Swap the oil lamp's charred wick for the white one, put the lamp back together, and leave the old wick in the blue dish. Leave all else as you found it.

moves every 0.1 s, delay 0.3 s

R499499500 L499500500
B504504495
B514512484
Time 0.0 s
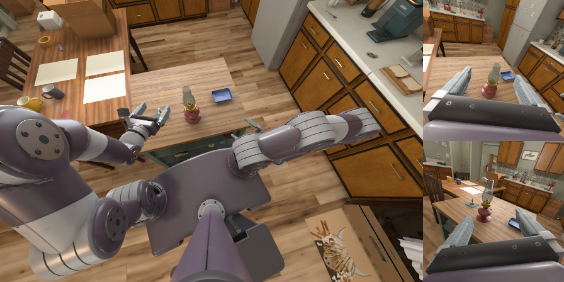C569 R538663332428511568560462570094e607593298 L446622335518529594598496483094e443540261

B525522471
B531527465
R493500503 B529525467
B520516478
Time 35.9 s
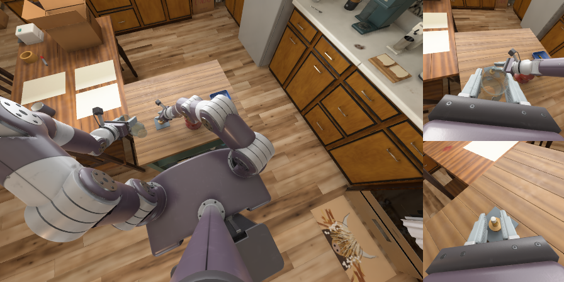C569 R410712375427564525533500595031e486623329 L404649335503561579600499496050e421549271

R501506499
hold
hold
R501499499500500500482
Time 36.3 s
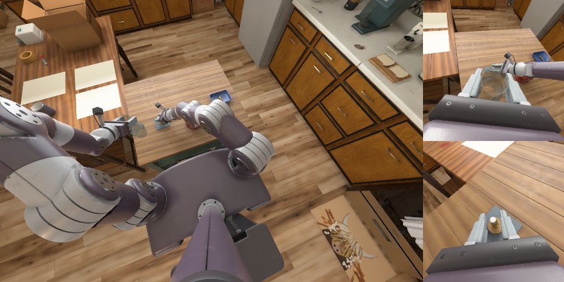C569 R409717375427564525532500595031e486629328 L404649335503561579600499496050e421549271

hold
hold
hold
hold
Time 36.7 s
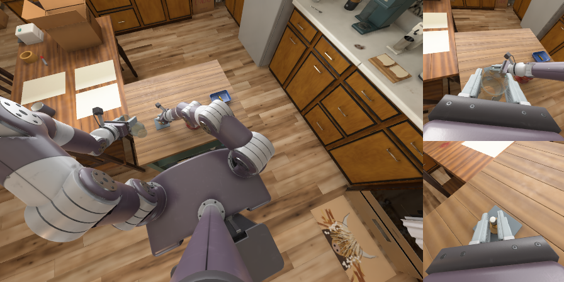C569 R409717375427564525532500595014e486629328 L404649335503561579600499496050e421549271

hold
R502484500500500500497
R502468500
R505457499
R510455498500500500497
R519456499500500500497
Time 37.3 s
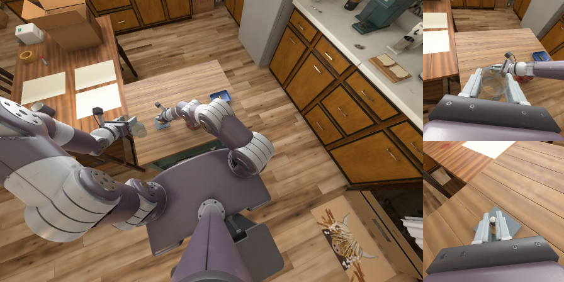C569 R409711375427564525533500594014e486622328 L404649335503561579600499496050e421549271

R529461500499500500497
R540466501499503500497
R548472501500505500497
R554478501500505500497
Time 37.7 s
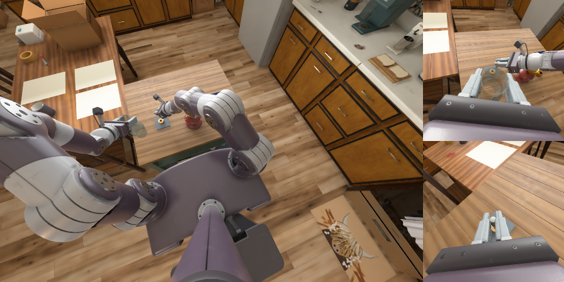C569 R416694375427564526533500594014e490604328 L404649335503561579600499496050e421549271

R557484501500505500497
R558488501499506500497
R558490501499506500497
R557493501500506500497
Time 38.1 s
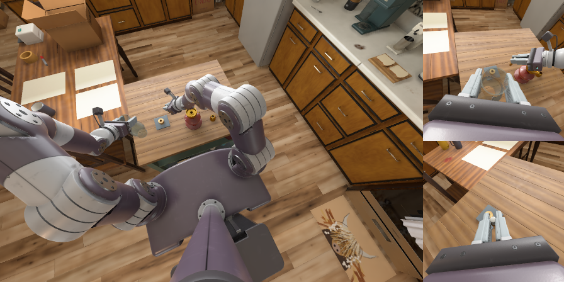C569 R437684376429564531540500592014e503590326 L404649335503561579600499496050e421549271

R553496501500505500497
R542500501500504500497
R527504500500501499497
R514504499
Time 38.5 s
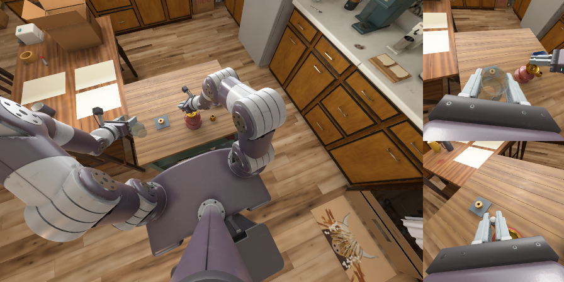C569 R460681377432564537548500588014e515584325 L404649335503561579600499496050e421549271

R505501500500500500500
hold
hold
hold
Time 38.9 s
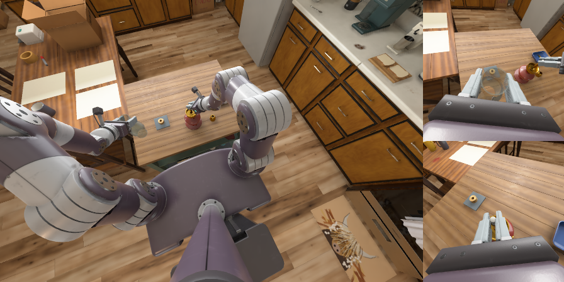C569 R467683378433564537548500587014e519584326 L404649335503561579600499496050e421549271

R501499499500500500497
R500504499500500500497
R500512498500500500497
R500517498500500500497
R500519498500500500497
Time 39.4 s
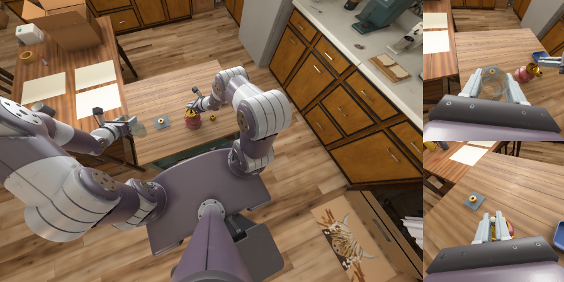C569 R467683378433564537549500587014e518585326 L404649335503561579600499496050e421549271

R501518499500500500497
R501516499
R501511499
R501505499500500500497
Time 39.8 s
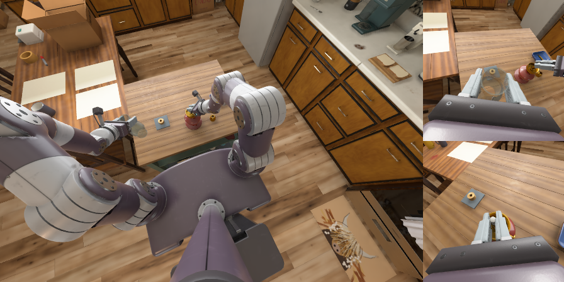C569 R467691377433564537548500587014e518591328 L404649335503561579600499496050e421549271

R501501499500500500497
R501499499500500500497
hold
R501499499500500500520
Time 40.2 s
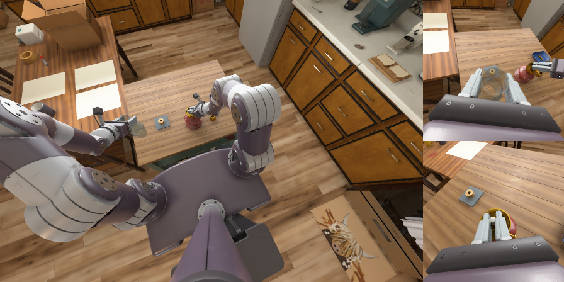C569 R467695377433564537548501587014e517594329 L404649335503561579600499496050e421549271

hold
hold
hold
R500491499
R500476499
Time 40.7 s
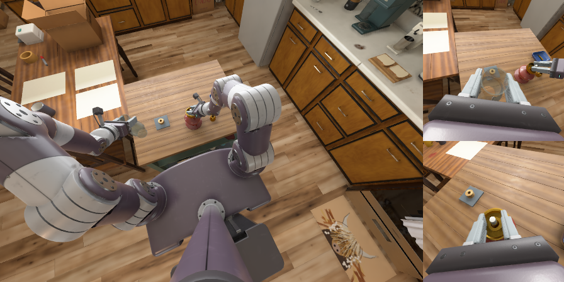C569 R467695377433564537548501587034e517594329 L404649335503561579600499496050e421549271

R502464499
R505457499
R516462500500502500530
R531476503500505500500
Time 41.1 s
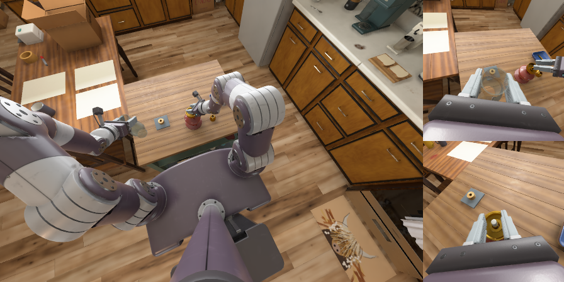C569 R467686377433564537549501587034e518587327 L404649335503561579600499496050e421549271

R543498505500508500500
R547518505500509500500e520510509
R547530505500510500500e519519517
R545538505500510500500
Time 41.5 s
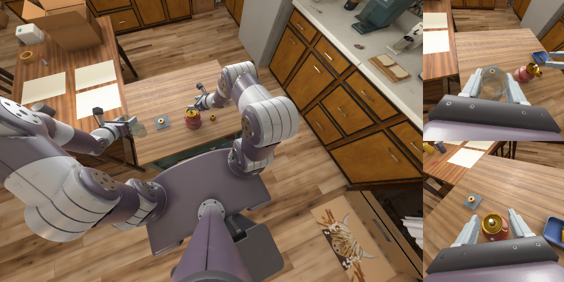C569 R478677379436564541554500584064e525578324 L404649335503561579600499496050e421549272

R541542505500509500500
R536546503500508499500
R529548501501506499500
R521550501
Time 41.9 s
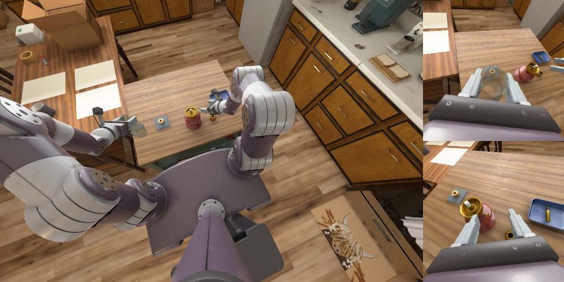C569 R497692382441564549564501576064e533589331 L404649335503561579600499496050e421549271

R512543500
R507533499
R503518499
R501507498
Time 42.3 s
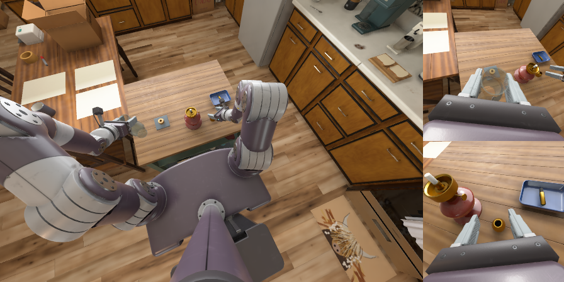C569 R505712382443564552568500573064e538607335 L404649335503561579600500496050e420549271

hold
hold
hold
R500500500
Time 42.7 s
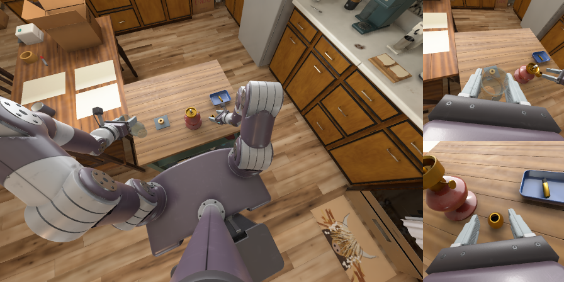C569 R506716382444564553568500573064e538612335 L404649335503561579600499496050e421549271

R500501501500500500494
R497506503
R494511506499500500500
R493513506
R495512504
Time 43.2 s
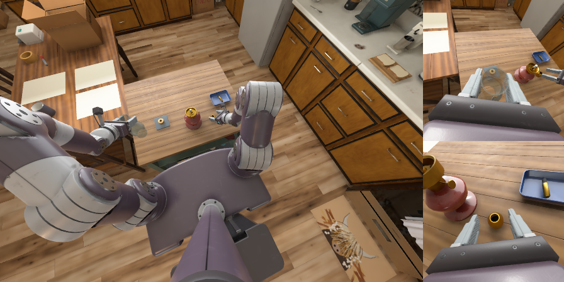C569 R506717383444564553568500573058e538613336 L404649335503561579600499496050e420549271

R498511502
R499509500
R500505499
R500501499
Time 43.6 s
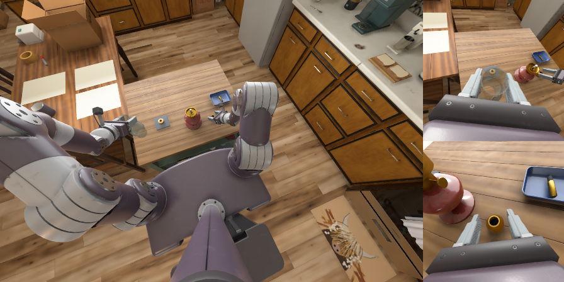C569 R503723385444565552568500573058e536619337 L404649335503562579600499496050e421549271

hold
R500499499500500500482
hold
hold
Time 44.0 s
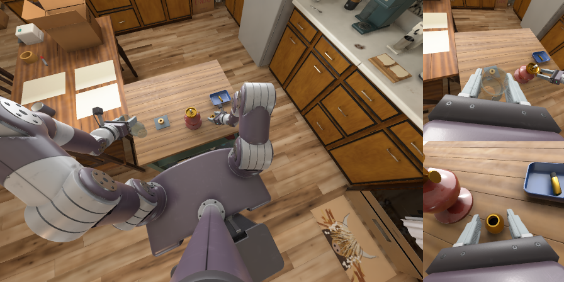C569 R503725385444565552568500573058e536620337 L404649335503561579600500496050e420549271

hold
R501499499500500501496
hold
hold
R500499499
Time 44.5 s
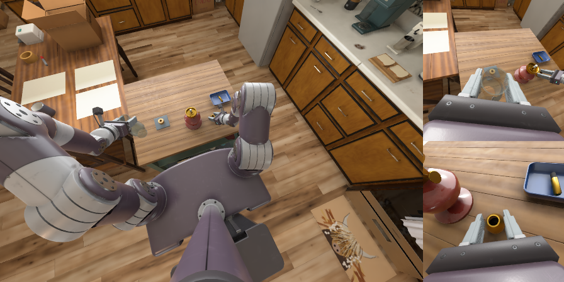C569 R503725385444565552568500573043e536620337 L404649335503561579600499496050e420549271

hold
hold
hold
R500499499
R499499499
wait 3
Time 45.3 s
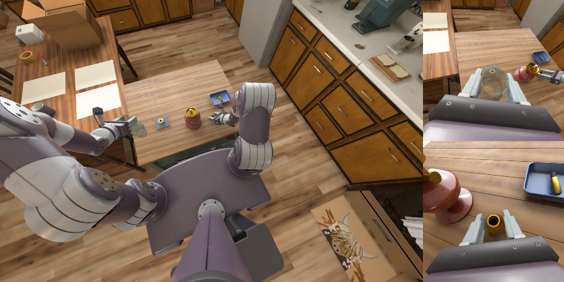C569 R503725385444564552568501573043e536620337 L404649335503561579600499496050e420549271

R500484499
R500469499
R499458499
R498455498
R496453499e497458489 Le500500499
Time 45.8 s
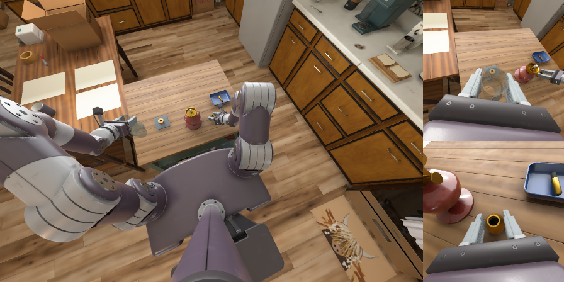C569 R503721385444564552568501573043e536614336 L404649335503562579600499496050e420549271

R494453499
R492454498
R489454497500499500500
R482454495500496500500
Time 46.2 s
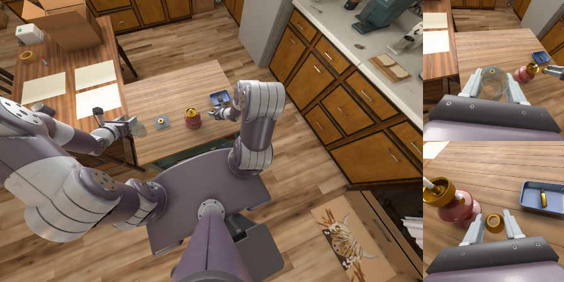C569 R502703385444564552569501573043e535597332 L404650335503561579600499496050e421550271

R473455494501493500500
R461466491501490500500
R452480489500488500500
R448494488500487500500
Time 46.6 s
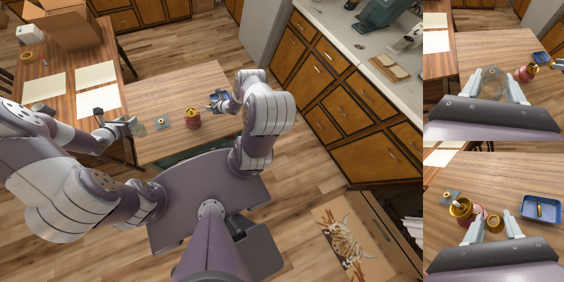C569 R496684384443565550566500575043e531581326 L404650335503561579600499496050e421550271

R450502489500487501500
R463507491500492501500
R476509494
R489506496
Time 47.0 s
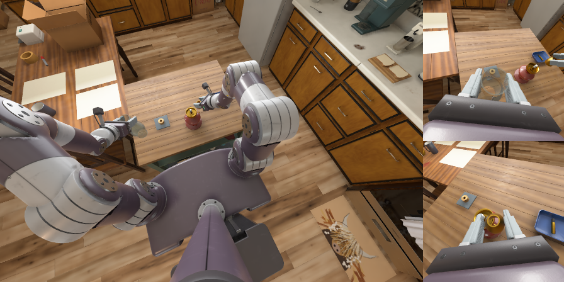C569 R476678379436565541553499585043e522579326 L404650335503561579600499496050e421550271

hold
hold
hold
hold
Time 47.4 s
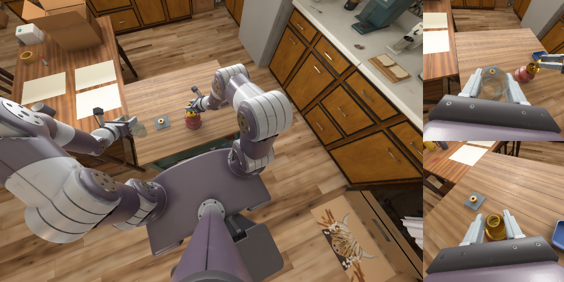C569 R467681377434565537549500587043e518582326 L404650335503561579600499496050e421550271

hold
R501508501
R501517501
R501522500
R501521500
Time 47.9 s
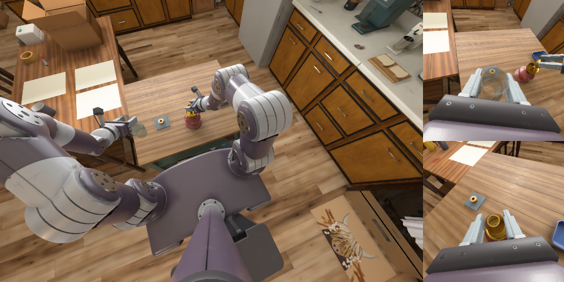C569 R467681377433565537549500587043e518583326 L404650335503561579600499496050e421550271

R501518499
R501515499
R501509499
hold
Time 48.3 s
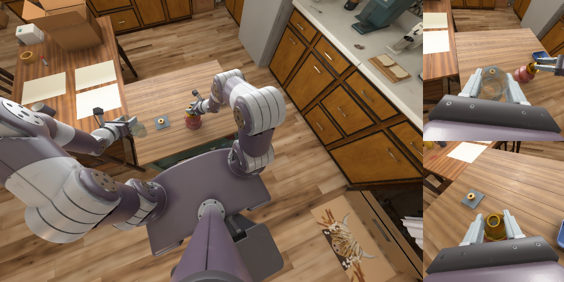C569 R467691378433565537549500587043e517591329 L404650335503561579600499496050e421550271

hold
hold
R501500499500500500519 L510490506
R501497499 L521482513500501501500
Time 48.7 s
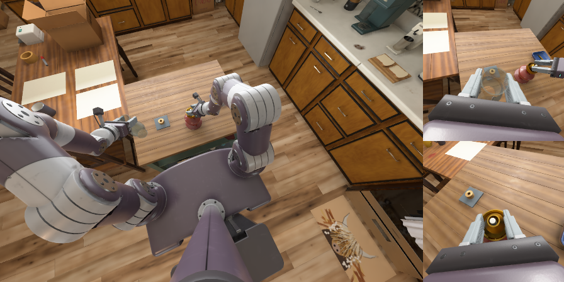C569 R467694378433564538549500587043e517593330 L404650335503561579600499496050e421550271

R501484499 L534483520500506501500
R503469499 L543491524501512500500
R508460498 L548496528501514500500
R516459497500499500528 L550500530500514500500
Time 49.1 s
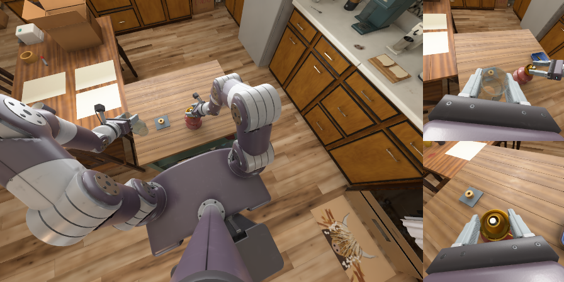C569 R467693378433564537549500587062e517591329 L410645339504562579600500495050e428546271

R529465495 L550502531500513500500
R540474493 L550504530501513500500
R549485492 L550504530501513500500
R554494491 L550504530500512500500
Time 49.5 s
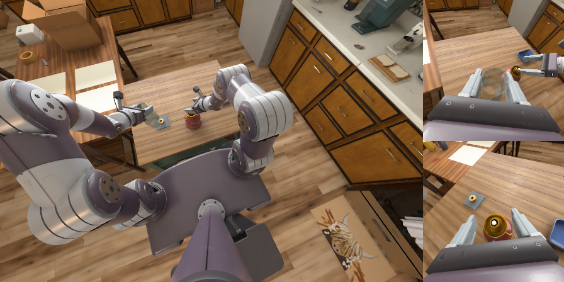C569 R472677377433564537549500587090e523577325 L429645352518562576597500477050e434548279

R553501491 L550504530500513500500
R548504491 L550505530501514500500
R536505493 L547507528501514500500
R523503496500500500500 L543508525500512499500
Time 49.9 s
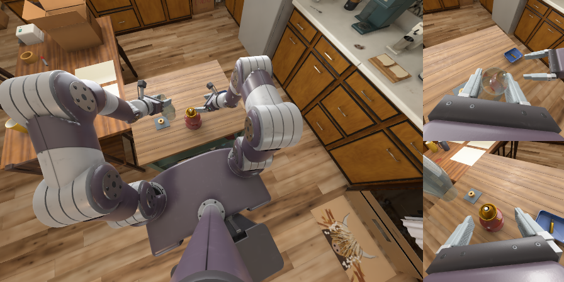C569 R492672374433564537548500587090e535572323 L450647365531562572592501460050e440553289

R511501497 L531509519500507499500
L519510512
L508506505
L502501500
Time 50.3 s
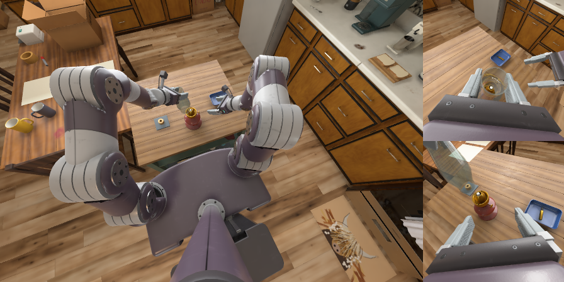C569 R506674372433564537548500587090e542573324 L469650377544562565583500444050e446559299

hold
hold
hold
hold
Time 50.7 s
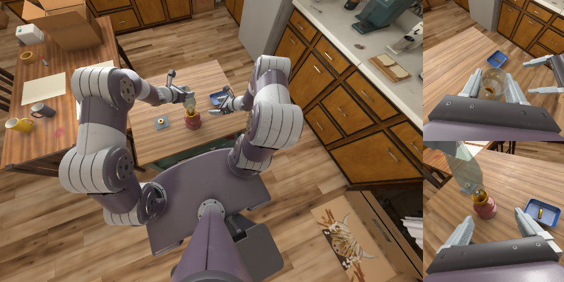C569 R506674372433564537548500588090e542573324 L472653380545562565582500443050e447561300

hold
L498499498
hold
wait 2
L499508499499500501500
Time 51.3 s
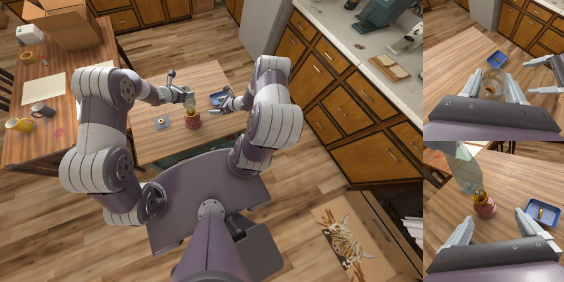C569 R506674372433564537548500588090e542573324 L472653380544562565582500443050e447561300

L499516500498500501500
L499518500
L499516499
L499514498
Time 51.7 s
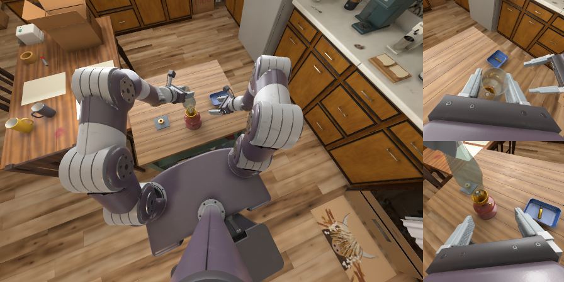C569 R506674372433564537548500587090e542573324 L472656380544563564582500443050e447564302

L500513498
L500513498
L499512498
L499506499
